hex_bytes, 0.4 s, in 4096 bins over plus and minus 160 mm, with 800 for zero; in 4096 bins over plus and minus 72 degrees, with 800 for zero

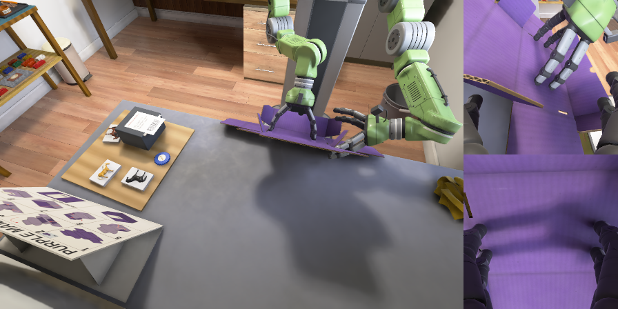R 186 627 554, -18 81 -55, 95 0 -30, 126, tips 18 -73 147, 18 72 147, -18 74 146, -18 -74 146. L 299 575 499, -84 42 34, 36 -1 93, 126, tips 18 84 141, 18 -98 133, -18 -83 141, -18 83 141. Base. Camera 645, -3 81 59, 100 4 0

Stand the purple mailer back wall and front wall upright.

7FB8038007FB8467FB1A58008008008008138018008008008008008007F48C17E77C27EC82300080089B77D80077175F800766797800894797800800800
